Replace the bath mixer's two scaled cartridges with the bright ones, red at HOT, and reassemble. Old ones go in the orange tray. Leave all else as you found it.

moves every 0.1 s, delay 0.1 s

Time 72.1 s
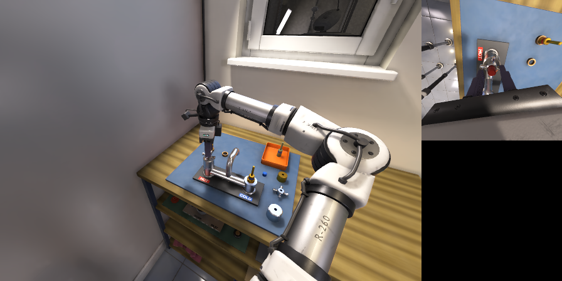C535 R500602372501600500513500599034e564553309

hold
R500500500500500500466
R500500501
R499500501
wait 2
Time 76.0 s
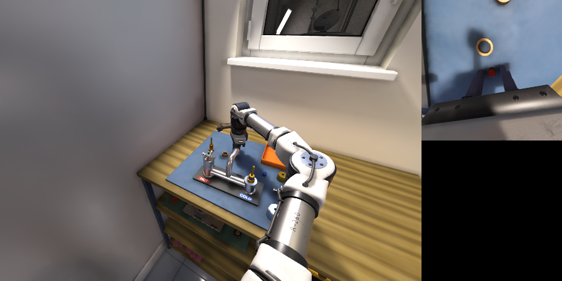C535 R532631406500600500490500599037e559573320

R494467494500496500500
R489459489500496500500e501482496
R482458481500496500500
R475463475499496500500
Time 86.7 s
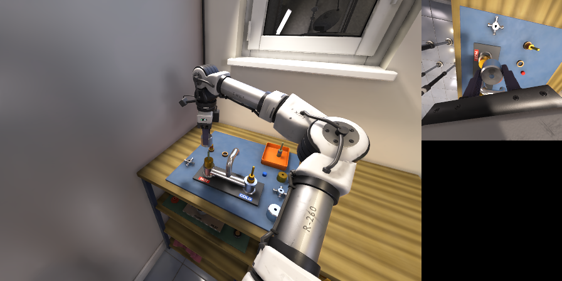C535 R496594383500600499510501600044e553551318

R490533539
R492538535
R493543529
R495547522
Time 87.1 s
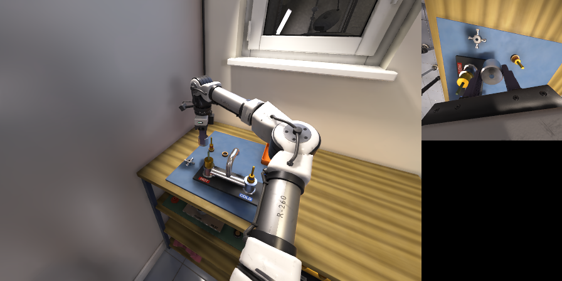C535 R492611400500600499510501600044e543560327

R497546514
R498539507
R499528503
R500518501
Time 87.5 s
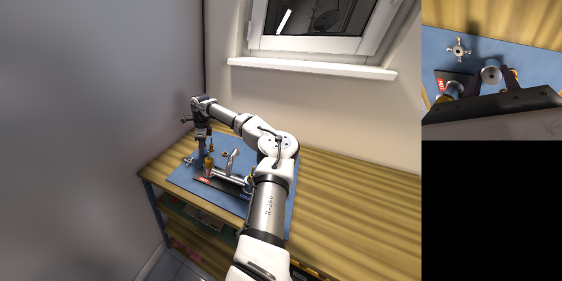C535 R491627404500600499510501600044e542568330

R500510500
hold
hold
R501502499500500500515
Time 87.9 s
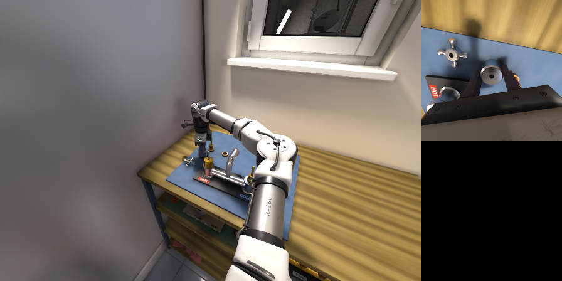C535 R491629404500600499510501600044e542569330

hold
hold
R500502500
hold
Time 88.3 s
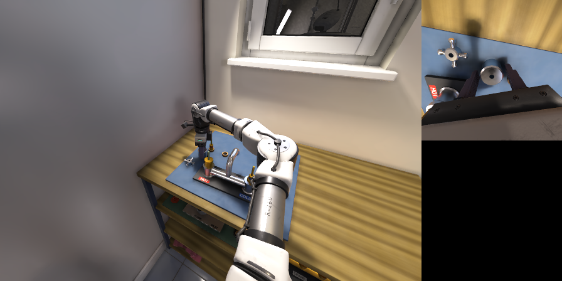C535 R491630404500600500510500600059e542569330

hold
R500494500500501500500
R500483500500503500500
R500469497500505500500
R501458493500506500500
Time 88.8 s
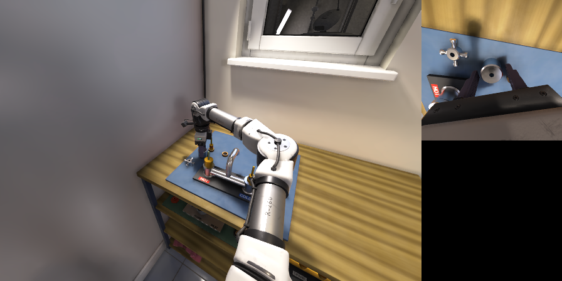C535 R491625404500600500512500599059e542566329

R504453484500507500500
R507455472500507500500
R510459463500507500500e525477478
R511464457499508500500
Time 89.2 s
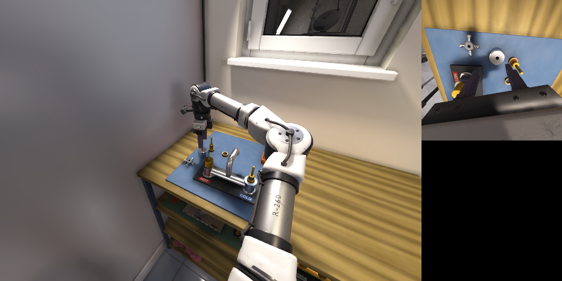C535 R493606395501600500522500597059e549555322

R511471456499508500500
R511478455499507500500
R509492462499507500500
R507510474499508500500
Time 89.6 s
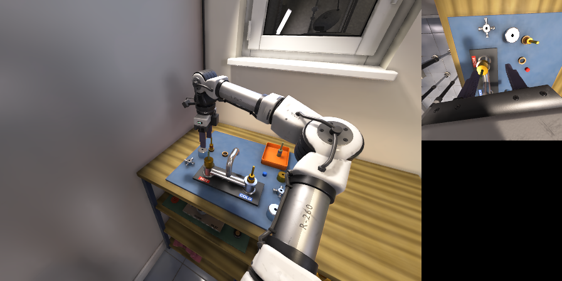C535 R498595376501600500534500594059e560548311

R504529486499507500500
R501543495499506501500
R500544499500504501500
R500534500e506517504
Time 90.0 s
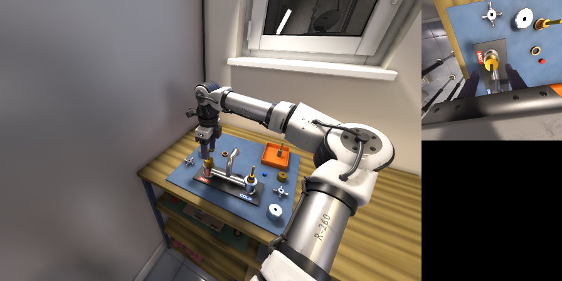C535 R499608372500600499542501591059e564552309

R500520499500500500500
R500508500
hold
hold
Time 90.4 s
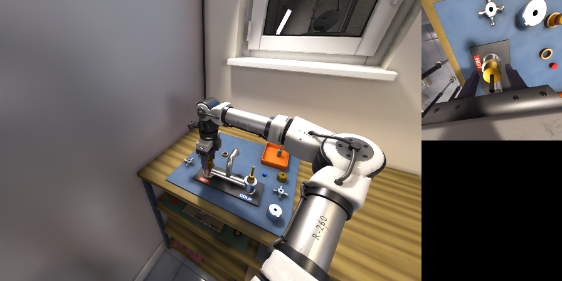C535 R499615372500600499542501591059e565556310

hold
R500500500500500500460
R501500500500500500460
R501500500500500500460
R500500500500500500460
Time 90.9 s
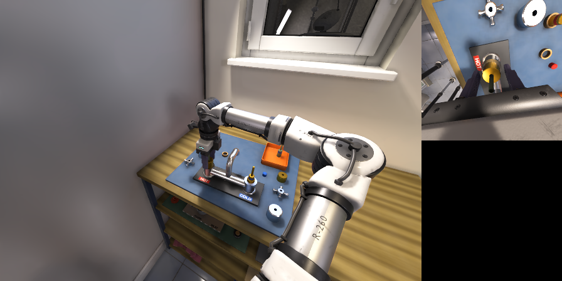C535 R499615371500600499542501591036e565556310

R500500500500500500461
hold
R500500500500488500500
R500500500500466500500
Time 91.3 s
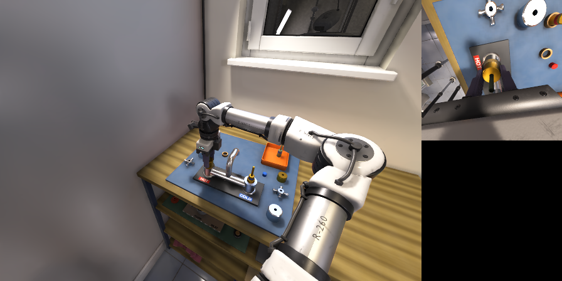C535 R500615372500600499531501595036e565556310

R500500500500449500500
R500500500500443500500
R500500500501442500500
R500500500501443500500e502517504
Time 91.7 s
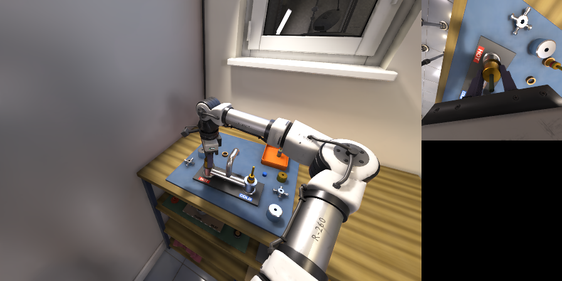C535 R499615372500600499451501587036e566561311

R500500500501443500500
R500500500501443500500
R500500499501442500500
R500500499500442501500
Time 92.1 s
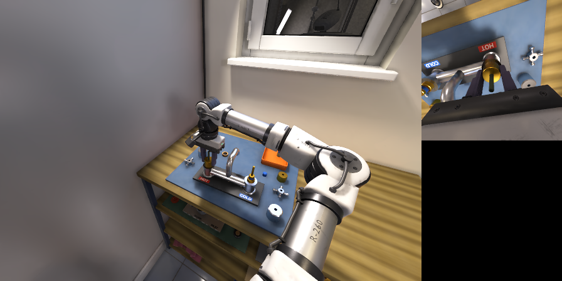C535 R499615372501600499402501522036e566567313

R500500499500443501500
R501500499500443501500
R501500499500442501500
R501500499500442501500
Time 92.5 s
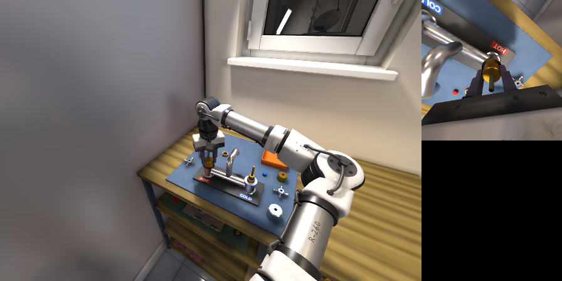C535 R499615372501600499418500442036e566570314

R501500499500443501500e502499498
R501500499500443501500
R501500499500443501500
R502500500500442501500
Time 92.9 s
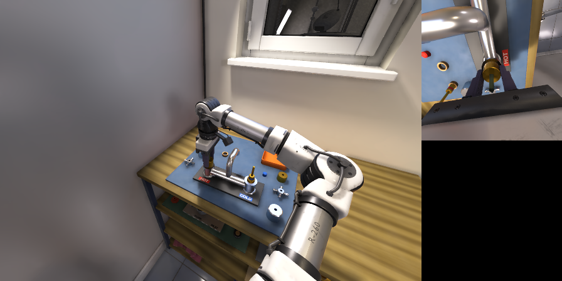C535 R499615372501600500488500401036e567571314

R502500500500442500500e501500499
R502500500500443500500e501491497
R502500500500443500500
R502500500500443500500
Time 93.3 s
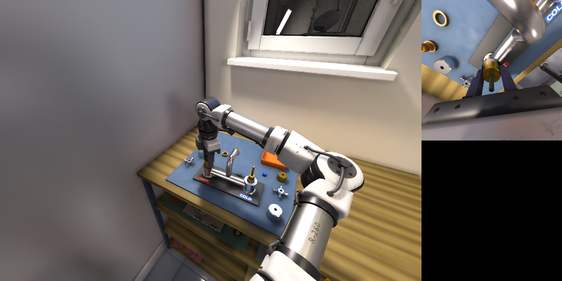C535 R499615372500600500566500425036e567570314

R502500500500443500500
R502500501500443500500e500492498
R501500501500443500500
R501500501500443500500
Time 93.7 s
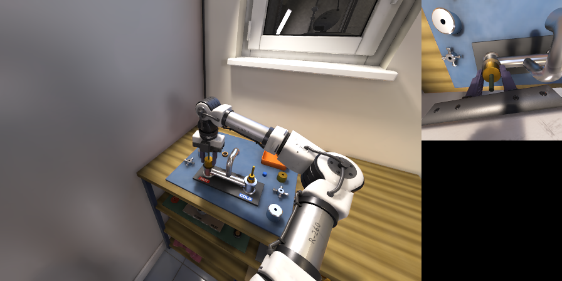C535 R499615372500600499599500487036e567570314

R501500501500442500500
R501500501500442500500
R501500501500455500500
R501500501500478500500
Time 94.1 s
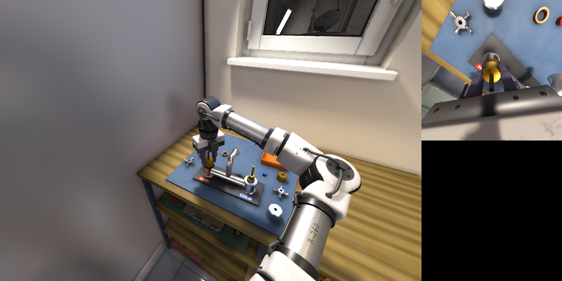C535 R499615371500600499577500564036e566573314

R501500501500494500500
hold
hold
R500500501500501500511
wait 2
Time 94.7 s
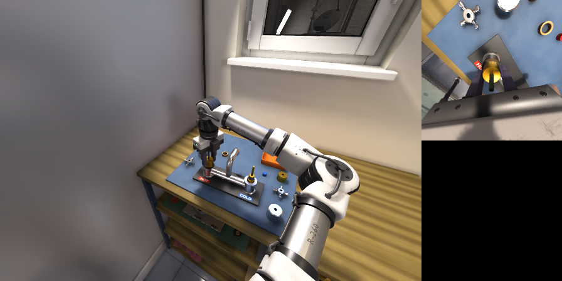C535 R499615372500600499576500565036e566573314

hold
hold
hold
R500500499500512500500
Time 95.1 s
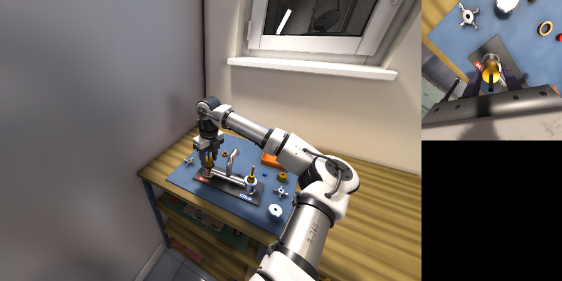C535 R499615372500600499576500565047e566573314

R500500499500532500500
R500500500500547500500
R500500500500553500500
R500500500500554500500
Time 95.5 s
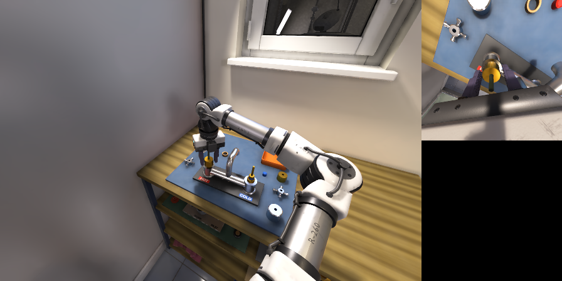C535 R499615372500600499600500501047e567570314

R500500500500553500500
R500500500500553500500
R500499500500553500500
R500500500500553500500
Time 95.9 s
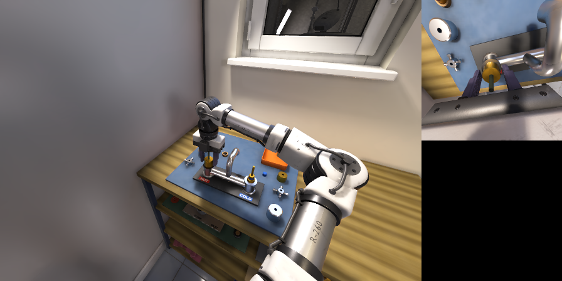C535 R499615371501600499579499438047e566566313

R500500500500554500500
R500500500500554500500
R500500500500553500500
R500500500500553500500
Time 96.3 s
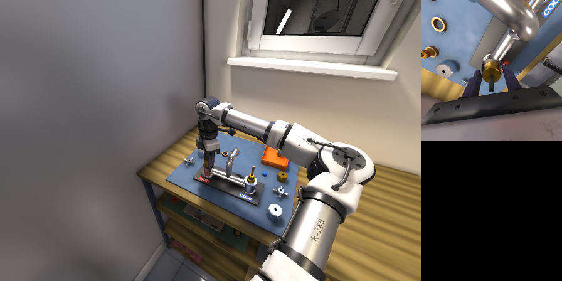C535 R499615371501600499513499401047e566561312

R500499500500553500500
R500499500500553500500
R500500501500553500500
R500500500500554500500e499493498
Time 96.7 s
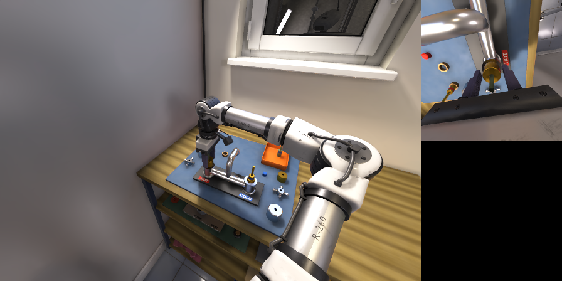C535 R499615372501600499440500420047e565556310

R500500500500554500500e501502500
R500500500500553500500
R500500500500553500500e500498499
R500499500500553500500e501502500
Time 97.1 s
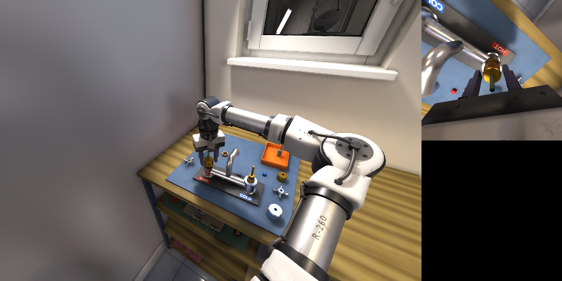C535 R499615372500600499401500486047e565555310

R500500500500553500500
R500500500500553500500e501504501
R500499500500553500500e501504501
R500501500500554500500
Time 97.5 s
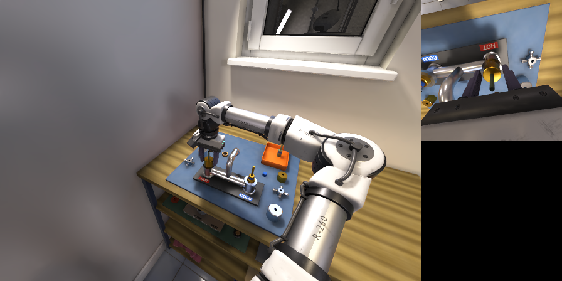C535 R499614372500600499419500559047e565557310

R500500500500554500500e499498500
R500499500500553500500e500502501
R500500500499553500500
R500500500500542500500
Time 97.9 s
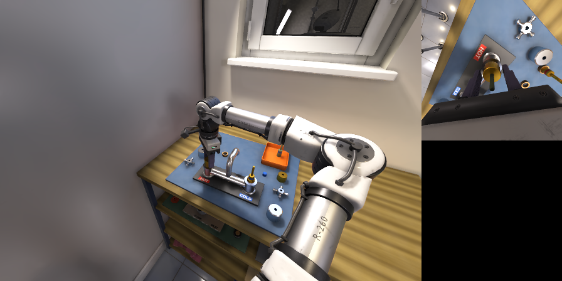C535 R499614372500600499493501600047e565555310

R499500500500521500500
R500500500
hold
R500500500500500500500
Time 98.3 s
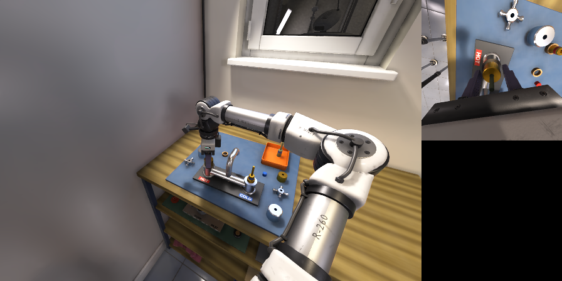C535 R499614372500600499503501600047e564553309

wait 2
R500500500500500500460
R501500500500500500460
R501500500500500500460
hold
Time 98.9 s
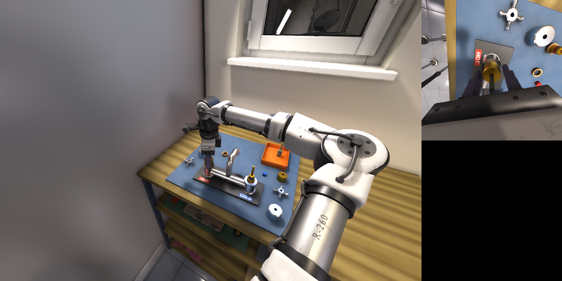C535 R500615372500600499503501600047e564553309

hold
hold
R500500500500500500460
hold
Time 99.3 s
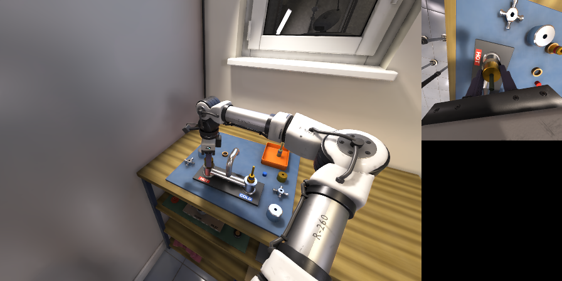C535 R500615372500600499503501600035e564553309

R500500500500488500500
R500500500500468500500e503512503
R500500500500452500500
R500500500500447500500
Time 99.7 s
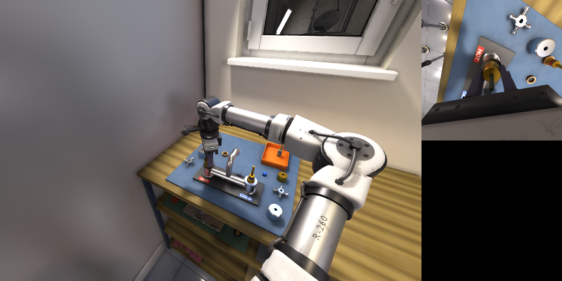C535 R500614372500600499464501593035e565557310

R500500500500447500500
R500500500500447500500
R500500499500447500500
R501500499500447500500
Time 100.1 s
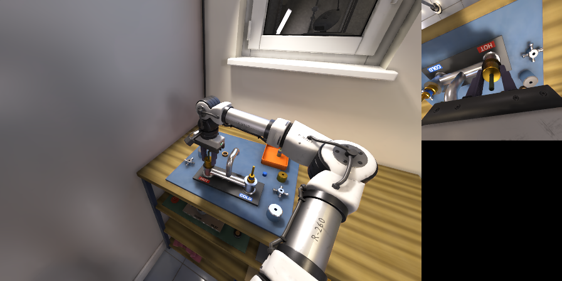C535 R499614372500600499409501542035e566562312

R501500499500446500500
R501500499500446500500
R501500499500447500500
R501500499500447501500e502514502
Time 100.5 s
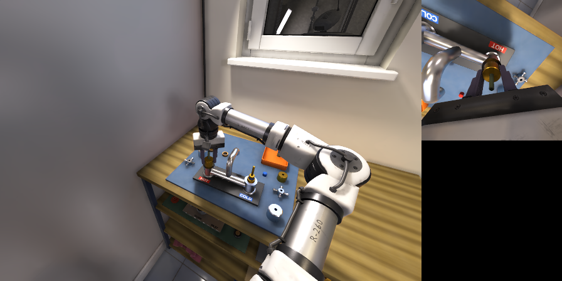C535 R499614372501600499410500457035e566566313

R501500499500447501500
R502500499500447501500
R502500499500447501500
R502500499500446500500e502498498
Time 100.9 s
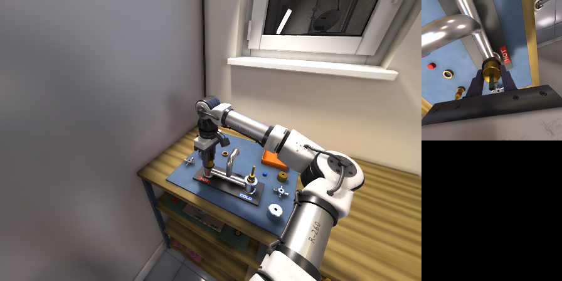C535 R499614372501600499466500406035e566570314

R502500500500446500500e502494497
R502500500500447500500
R502500500500447500500
R502500500500447500500
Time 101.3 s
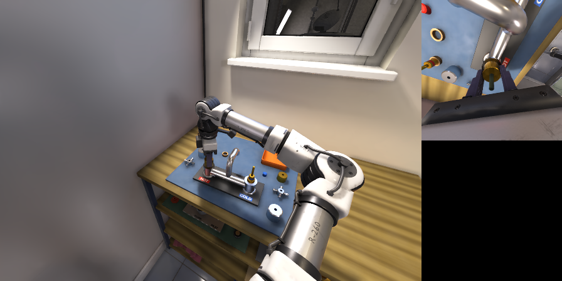C535 R499614372501600500542499409035e566571314

R502500500500447500500e502495497
R502500500500447500500
R502500501500447500500
R502500501500447500500
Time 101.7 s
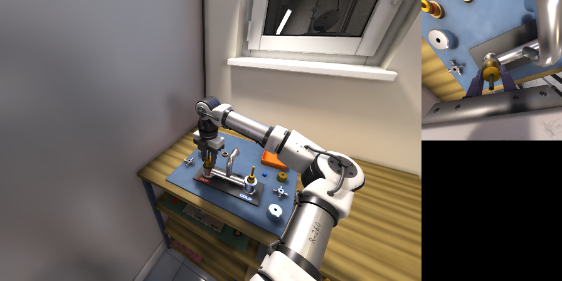C535 R499614371501600500590499456035e567571314

R502500501500447500500e500497499
R502500501500447500500e501491497
R501500501500447500500
R501500501500447500500
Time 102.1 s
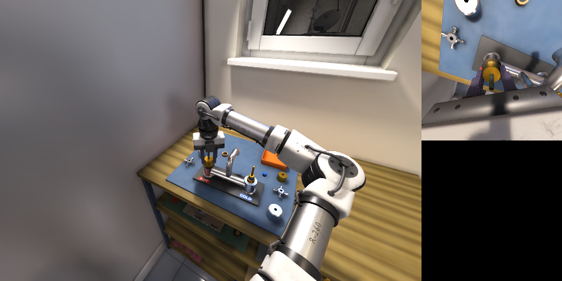C535 R499614371500600500595500532035e567570314

R501500501500458500500
R501500501500479500500
R501500501500494500500
hold
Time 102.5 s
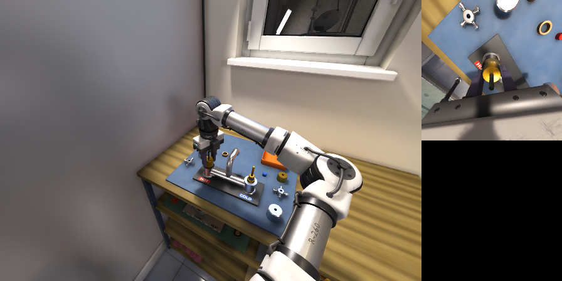C535 R499614371500600499576500565035e567572314

hold
R501500501500501500512
hold
hold
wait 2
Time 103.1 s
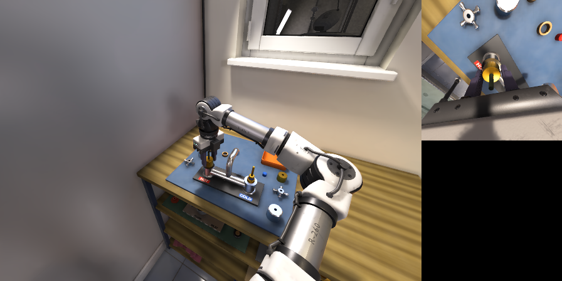C535 R500614372500600499576500565047e567572314

hold
R499500500500512500500
R499500500500532500500
R500500500500547500500
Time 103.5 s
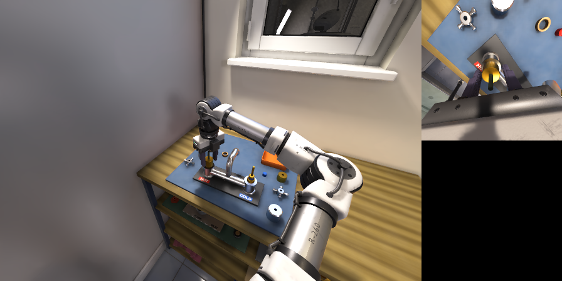C535 R499614372500600500592500539047e567571314

R500500499500553500500
R500500499500554500500
R500500500500553500500
R500500500500553500500
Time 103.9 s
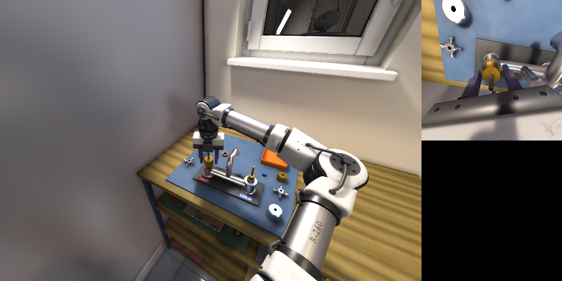C535 R499614372501600500596499473047e566567313

R500500500500553501500
R500499500500553500500
R500500500500554500500e498485496
R500500500500554500500
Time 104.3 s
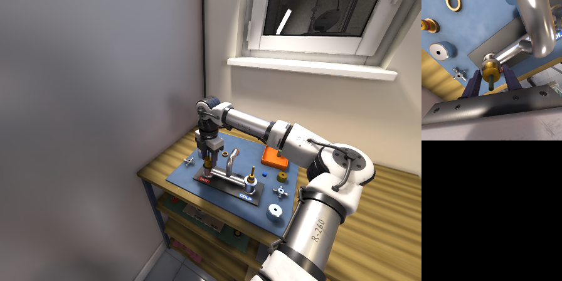C535 R500614372501600499540499409047e566561311

R500500500500553500500
R500500500500553500500
R500500500500553501500
R500500500500553501500e501500499
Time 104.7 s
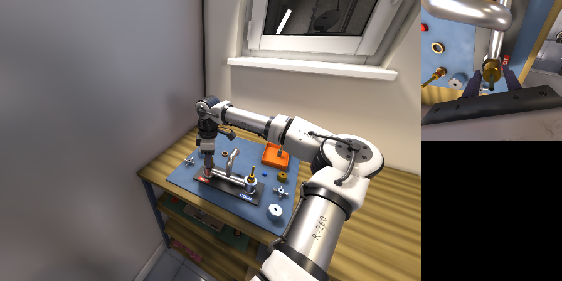C535 R500614371500600499474499403047e565555310

R500500500500553500500
R499500500500553500500e499497500
R500499500500554500500e501503501
R500500500500554500500
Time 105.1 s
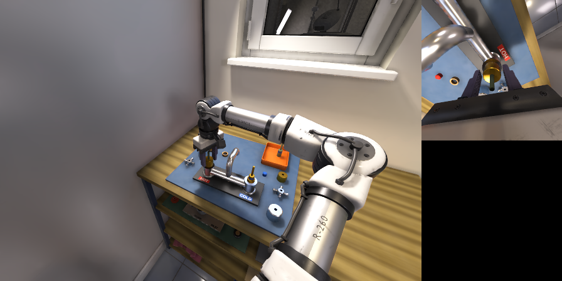C535 R499614371500600499409500458047e565556310

R500501501500553500500e498495499
R500500500500553500500e500503501
R500500499500553500500
R500500500499553500500e499496499
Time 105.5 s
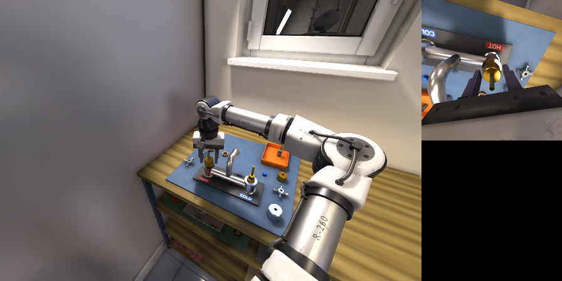C535 R499614371500600500406500534047e565556310

R500499500500554500500e500502501
R500500500500554500500
R500501500500553500500e500501501
R500500500500553500500e501505502
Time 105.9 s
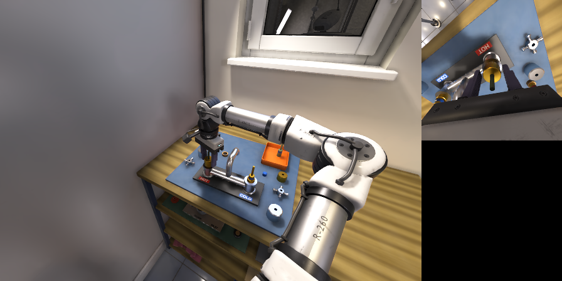C535 R500614372500600500448501586047e565555310

R499500500500553500500
R500500500500542500500
R500499500500521500500
hold
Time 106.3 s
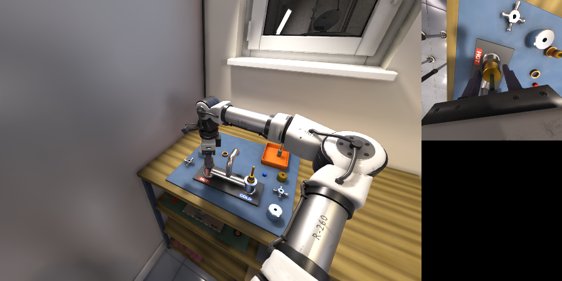C535 R499614372501600500503500600047e565554310

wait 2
R500500500500500500460
R500500500500500500460
R500500501500500500460
hold
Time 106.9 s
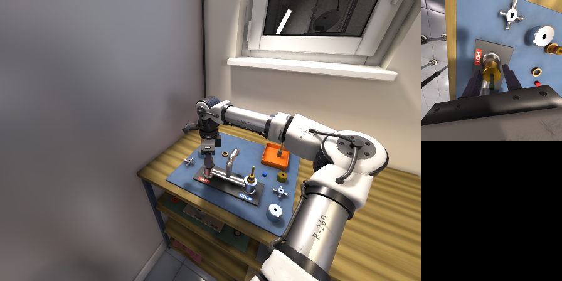C535 R499614372500600500503500600036e565554310

R500500500500500500464
hold
R500500500500489500500
R500500500500468500500
